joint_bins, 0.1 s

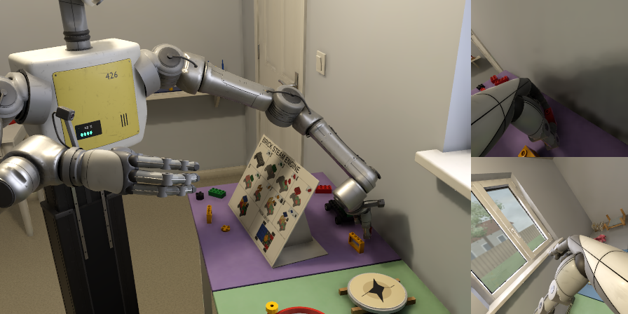R joints 34 48 -9 111 -112 41 -109, 636 -119 555, 22 94 -25, 97 -18 17, 104, tips 9 -10 133, 25 112 135, 7 113 135, -11 113 131. L joints 42 59 -71 49 -131 70 -37, 549 661 23, 21 15 -97, 53 -85 -2, 14, tips 16 -30 122, 18 -71 123, 7 -49 67, -11 -47 60. Torso joints 828. Base. Camera 1247 -519 879, -69 60 -40, 67 74 -4

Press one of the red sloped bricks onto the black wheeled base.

128 128 128 128 128 128 128 255 128 128 128 128 128 128 128 128 128 128 128 128 129 137 130 140 134 136 134 0 128 128 128 128 128 128 128 128 128 128 128 128 128 128 128 128
